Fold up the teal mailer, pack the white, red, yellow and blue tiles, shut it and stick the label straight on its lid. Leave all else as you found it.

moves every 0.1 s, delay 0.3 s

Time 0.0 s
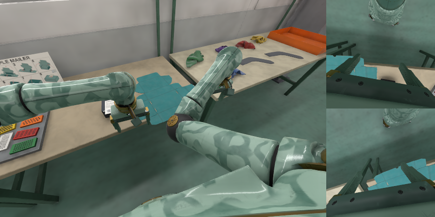C550 R557607351500600500405500469110e515581300 L469609319500600499405500469110e408545283 E482550

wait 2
B502499500
B504499499
R500500500 L500500500 B506499499
R500500500 L500500500 B508498499
B510497499
B511496499
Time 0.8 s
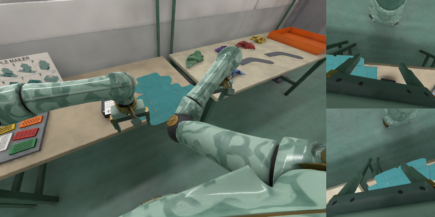C550 R557607351500600500405500469110e515581300 L469609319500600499405500469110e408545283 E482550

B513496498
B515496498
B517495498
B519495497
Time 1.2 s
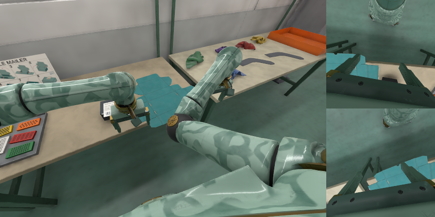C550 R557607351500600500405500469110e515581300 L469609319500600499405500469110e408545283 E482550

B520494497
B521494497
B522494497
B524493497
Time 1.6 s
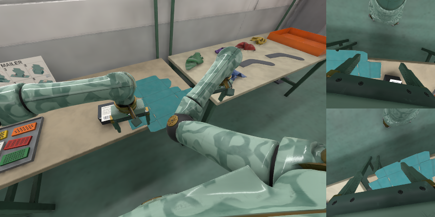C550 R557607351500600500405500469110e515581300 L470609319500600499405500469110e408545283 E482550

B525493497
B526493496
B527492496
B528492496
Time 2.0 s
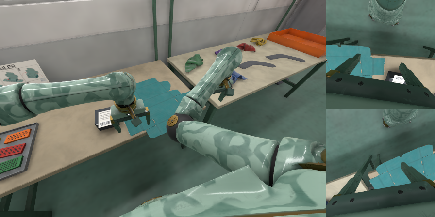C550 R557607351500600500405500469110e515581300 L470609319500600499405500469110e408545283 E482550

B528492496
B528492496
B529491497
B529491496
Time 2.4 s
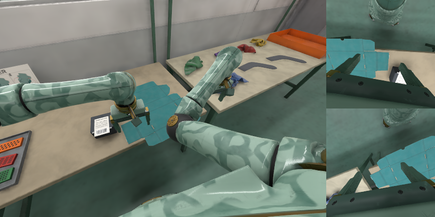C550 R557607351500600500405500469110e515581300 L470609319500600499405500469110e408545283 E482550

B529492496
B529492496
B529492496
B528492496
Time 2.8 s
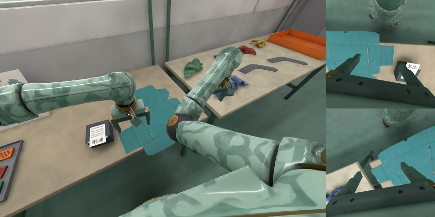C550 R557607351500600500405500469110e515581300 L469609319500600499405500469110e408545283 E482550

B528492496
B527492497
B527492497
B526492496
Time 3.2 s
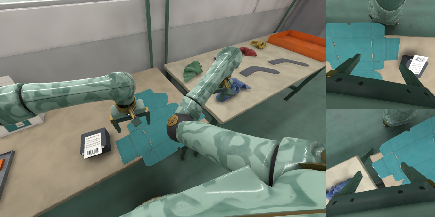C550 R557607351500600500405500469110e515581300 L470609319500600499405500469110e408545283 E482550

B525493496
B523494497
B522494497
B521494497
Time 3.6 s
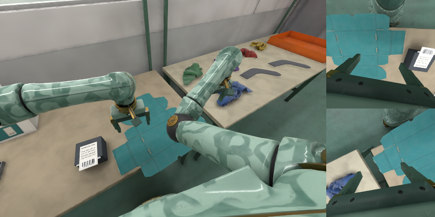C550 R557607351500600500405500469110e515581300 L469609319500600499405500469110e408545283 E482550

B520494497
B518495498
B516495498
B515496498
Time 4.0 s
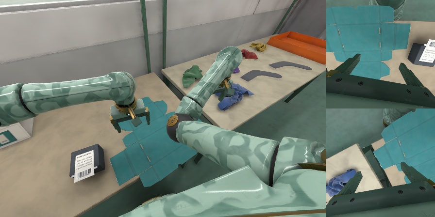C550 R557607351500600500405500469110e515581300 L470609319500600499405500469110e408545283 E482550

B513496498
B511497498
B509497499
B508498499
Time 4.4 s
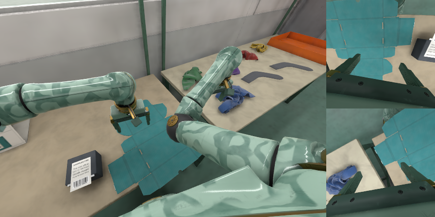C550 R557607351500600500405500469110e515581300 L470609319500600499405500469110e408545283 E482550

B506498499
hold
B501500500
hold
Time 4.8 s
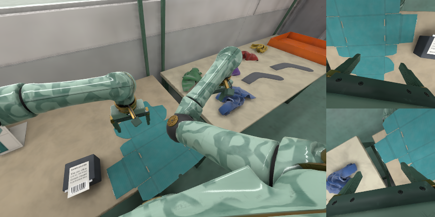C550 R557607351500600500405500469110e515581300 L470609319500600499405500469110e408545283 E482550

hold
hold
hold
hold
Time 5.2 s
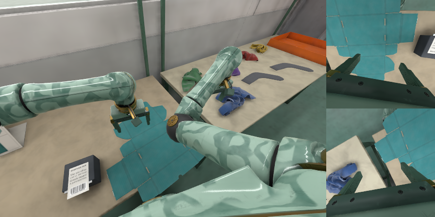C550 R557606351500600500405500469110e515581300 L470609319500600499405500469110e408545283 E482550

hold
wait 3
R501499500500499499500
R502499500499497497500
R503499501498495495500
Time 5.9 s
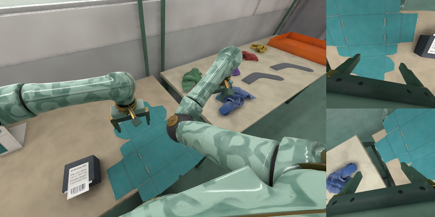C550 R557607351500600500405500469110e515581300 L470609319500600499405500469110e408545283 E482550

R504498502497494493500
R506498502497492491500
R508497503496489488500
R508496504495487486500
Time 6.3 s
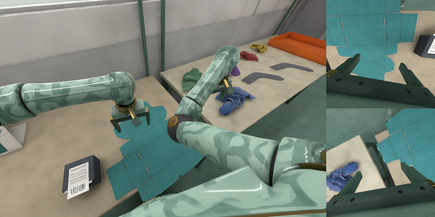C550 R558606351506600498407505463110e516582300 L470609319500600499405500469110e408545283 E482550

R508495505493485484500
R509494505492483482500e509511497
R509492507491481479500e511512496
R509491508489480476500e511513495
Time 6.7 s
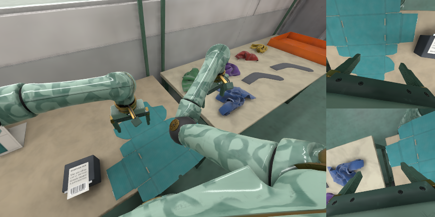C550 R561605353527596493418519445110e518585299 L470609319500600499405500469110e408545283 E482550

R507489510488479474500e511513495
R503487511486478471500e512514494
R499486513484477469500e513515493
R494487514482475466500e514516491
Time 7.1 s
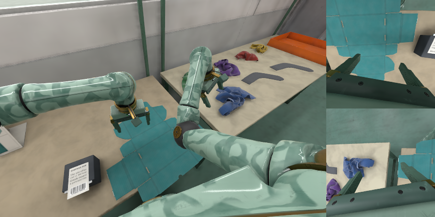C550 R564601357560580492447531421110e522590298 L470609319500600499405500469110e408545283 E482550

R488488516481475463500e515517489
R480489516480474461500e516517488
R471494516478474458500e517518486
R463492516480474454500e519517486
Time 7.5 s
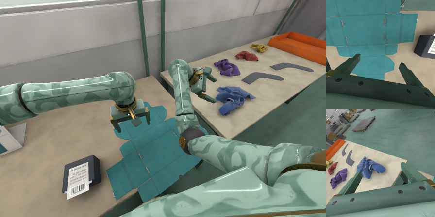C550 R562596363591540503493523403110e528596294 L470609319500600499405500469110e408545283 E482550

R454458521494476445500e522511495
R438419524509475436500e525504507
R429398518509482430500e532498518
R437398508501502427500e545493525
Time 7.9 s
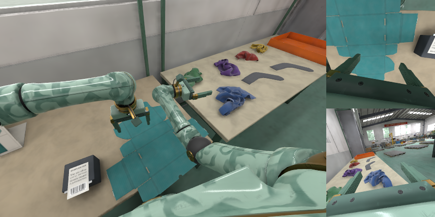C550 R547587370591478535533489406110e535602290 L470609319500600499405500469110e408545283 E482550

R447409497501523427500e557487529
R448429488507536427500e563482529
R445455481515543428500e566477525
R448481480522548430500e567471520
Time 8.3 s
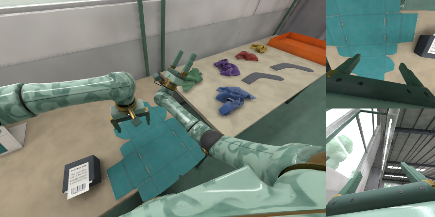C550 R520548375528411537509464407110e552600299 L470610319501600499405500469110e408545283 E482550

R464500486528548436500e567466514
R473510494526537446500e557462512
R459515500509515458500e534460517
R442523501490498465500e514459522
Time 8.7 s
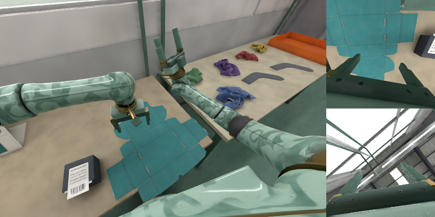C550 R500538368452414519434520427110e578589307 L470609319501600499405500469110e408545283 E482550

R439536499479493466500e506459523
R453551497477495464500e507458519
R472563495477498462500e509457515
R491570494478501460500e509457512
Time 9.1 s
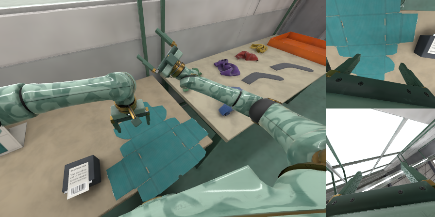C550 R479550369415453525451552430110e587573315 L470609319500600499405500469110e408545283 E482550

R509576493478503459500e510458509
R526575494478506460500e510460506
R531560500475510467500e504468505
R527537506472516476500
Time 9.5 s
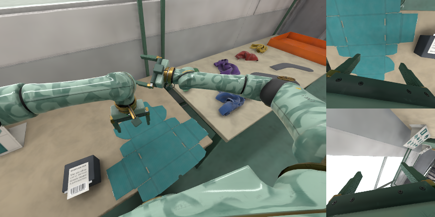C550 R473579367406514531478546414110e590557320 L470609319500600499405500469110e408545283 E482550

R521523506471519481500
R519516503473520483500e490488506
R520512499476519484500e491489505
R521509495478518485500e490490505
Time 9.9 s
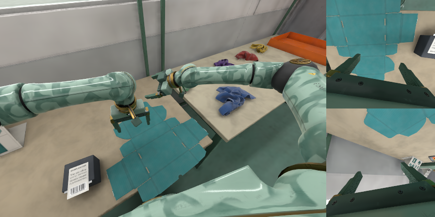C550 R486599368427560533473518405110e590547322 L469609319500600499405500469110e408545283 E482550

R521505493480518486500e490490505
R520501491482517486500e489491505
R519499490483515486500e490491504
R519495490486514487500e490491504
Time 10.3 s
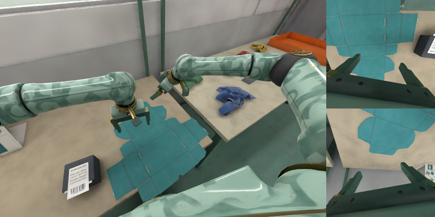C550 R495604367451584525450497414110e587543323 L469609319500600499405500469110e408545283 E482550

R518494489488513488500e493491503
R516493489490511488500e492492503
R514492490491509489500e492493503
R513490492492508490500e494494502
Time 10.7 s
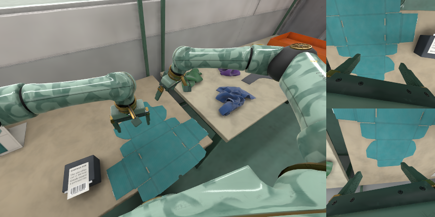C550 R504604363473595514432491428110e584540324 L470609319500600499405500469110e408545283 E482550

R511491493494508491500e493495502
R509491493495506492500e493495502
R507492494496505494500e496495501
R507493495497504495500e497497501
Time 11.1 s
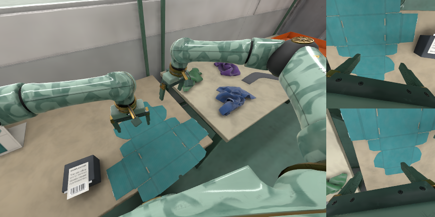C550 R511601359490599505422495438110e582537325 L470609319500600499405500469110e408545283 E482550

R506494497498503496500e497497501
R504496497499502496500e497498501
R502497498499502498500
R501498499
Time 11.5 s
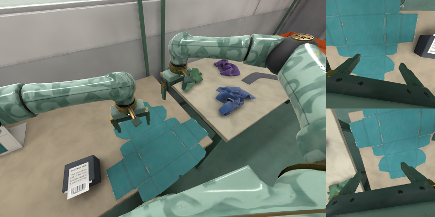C550 R514598357498600501418499443110e581536326 L470609319500600499405500469110e408545283 E482550

hold
hold
hold
hold
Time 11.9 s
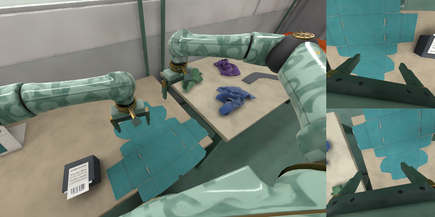C550 R515597357500600500417500444110e581535326 L470609319500600499405500469110e408545283 E482550

hold
hold
R500499499
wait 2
L498498499500499500500
L484490496500492500500
L470480493500485500500
L462475492500482500500
L463477492500483501500
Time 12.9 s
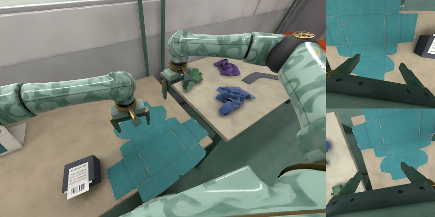C550 R515597357499600500417500444110e581535326 L469609318500600499406500467110e405543282 E482550

L477486494500489501500
L492494497
L499499499500499500500
L500500500
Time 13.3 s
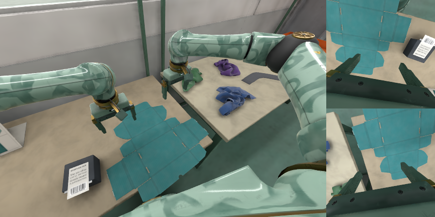C550 R515597357500600500417500444110e581535326 L454599316500600500416500446110e395535275 E482550

hold
R499500499
R500503499 L500503499
R500509500e499510502 L500509500499500500500e501502502
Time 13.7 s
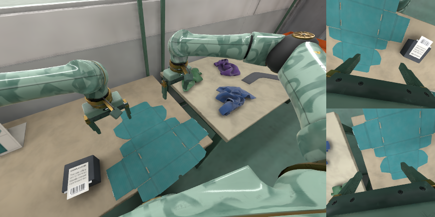C550 R515597357500600500417500444110e581535326 L453599315500600500417500444110e394535275 E482550

R500516500500500499500e500517503 L500516500e501505504
R500523500e500523504 L500521500e500510505
R500526501e501524504 L500525500e499514505
R500525500e502524504 L500525500e499516505
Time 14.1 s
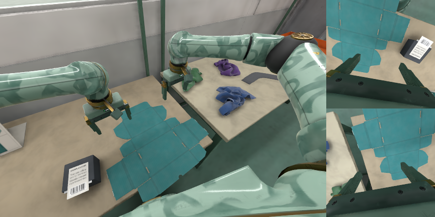C550 R515598356500600500417500444110e581537326 L453600315500600500417500444110e395535276 E482550

R500522499e502523504 L500522499e499516505
R500520499e502521504 L500520500e498516505
R500520500499500500500e502522505 L500521499e498517505
R500522500e502523505 L500523499e498518506
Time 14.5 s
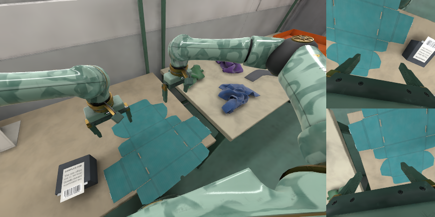C550 R516600354500600500417500444110e582538325 L454601312500600499417500444110e395532275 E482550

R500523500e502524505 L500522500e498518506
R500523499e502524505 L499522500e498518506
R500521499e502522505 L500522499e498517506
R500521500e503521505 L500522499e498517506
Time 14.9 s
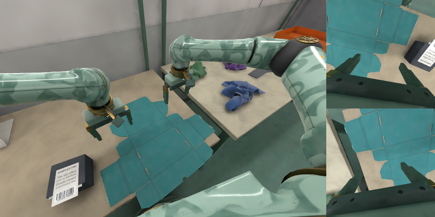C550 R517600350500600499417500444110e584538324 L456601309500600500417500444110e395530274 E482550

R500521500e503522505 L500521499e498516507
R500522499e503523506 L500521500e498516507
R500520499e503522506 L500521500e499515507
R501517499501500500500e503520506 L500518499e499513507
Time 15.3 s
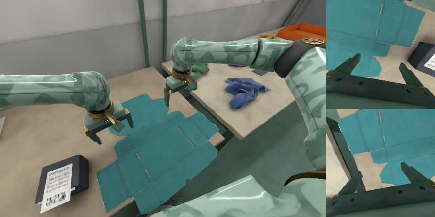C550 R518600347500600499417500444110e586538322 L457601305500600500417500444110e396528273 E482550

R500512499e503516505 L500511499e499508505
R500505499 L500505499e500500502
hold
hold
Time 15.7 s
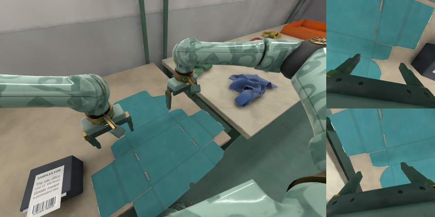C550 R520598342500600500417500444110e589536320 L458599301500600500417500444110e396523271 E482550

hold
hold
L500500499
E510495
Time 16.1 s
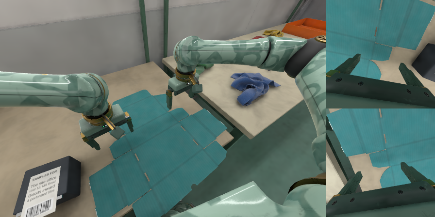C550 R520597341500600500417500444110e589535320 L458598300500600500417500444110e397521270 E482550

E533484
E558472
E571466
E561471
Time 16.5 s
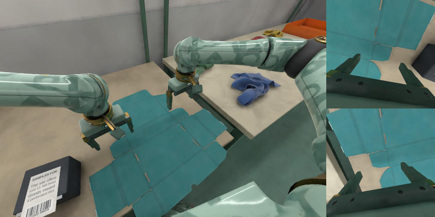C549 R522597341500600500416500446110e590535318 L460598300500600500416500446110e398521272 E483549

hold
hold
hold
hold
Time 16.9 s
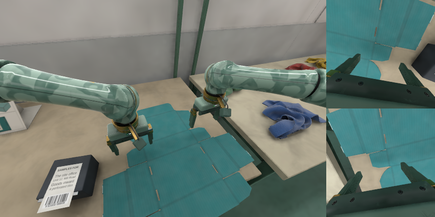C542 R549600330500600500405500469110e610538290 L479601307500600500405500469110e412523296 E498542

hold
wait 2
R500509499500500500463 L499508500501500500463
R501518499500500500460 L499515500501500500460
R501522499500500500460 L499519500500500500460
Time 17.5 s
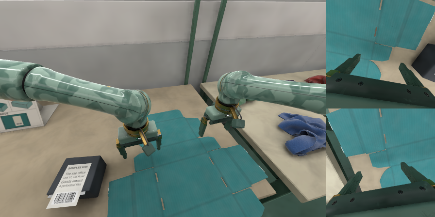C541 R553600328500600500404500473110e612538286 L482601308500600499404500473110e414523299 E500541

R501522499500500500460 L499519501
R501522499501500500460 L499519500
R501522499501500501464 L499519500501501500500
R501521499 L499519500501501500460
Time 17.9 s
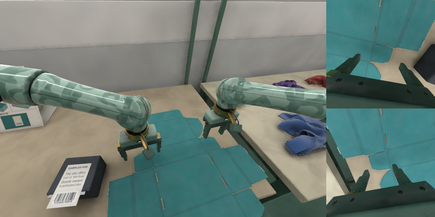C541 R553607328500600500404500473051e612543286 L481608308500600500404500473110e414528300 E500541

R501520500500500500500 L500518500500500500460
R500516500 L500516499500500500460
R500512499 L500513499500500500470
R500506499
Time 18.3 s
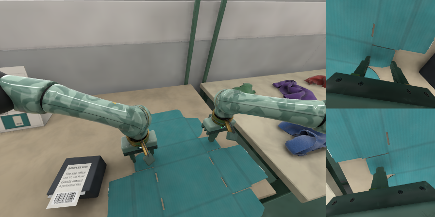C541 R553616328499600500404500473000e611548286 L481616308500600500404500473041e415534301 E500541

L500503499
hold
hold
R500503505500502500500 L500503508500501500500
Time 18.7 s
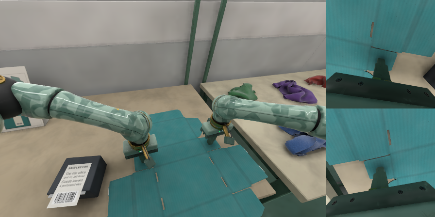C541 R554620328500600500404500473000e611550286 L481620309500600500404500473000e416536302 E500541

R500504511500503500500 L499503517500503500500
R500504516500503500500 L498503525500503500500
R500504519500504500500 L498503530500504500500
R501504522500505500500 L498503534501504500500
R501504524500505500500 L498503537501505500500
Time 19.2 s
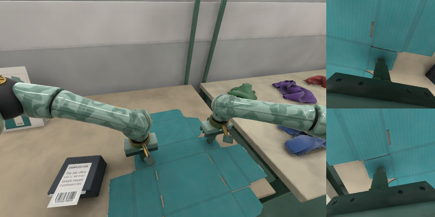C541 R554620331500600500403500475000e609550288 L481620313500600500403500476000e416537302 E500541

R501504526501505500500 L498502539500505501500
R500504527501505500500 L498503541501505501500
R500501492500498500500 L500500501500500500510
L500500501499500500505
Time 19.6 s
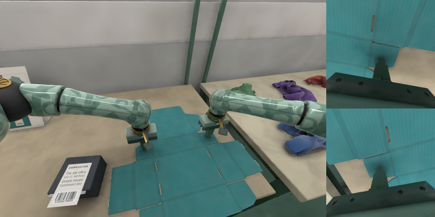C541 R554620340500600499402500482000e605550291 L480620325500600499402500481000e417539302 E500541

hold
R500501498499500500500
hold
R502498499 L497497498
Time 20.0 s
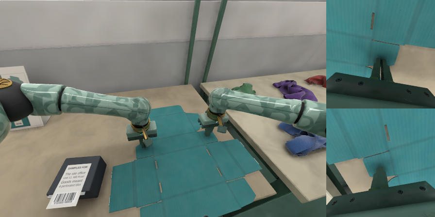C541 R554620339500600500402500481000e606550290 L480619325500600499402500481000e417539302 E500541

R507491499 L492491494
R517488499500499500500 L484488489501499500500
R528491499500498500500 L474492483501498500500
R532500499500498500500 L471500481
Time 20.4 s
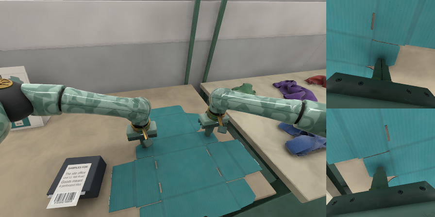C541 R554620339500600499402500481000e606549289 L479619324500600499402500481000e415537301 E500541

R527507500 L475508484500498500500
R518511500500499500500 L484511489
R508511500 L492511494
R502508499 L497508498
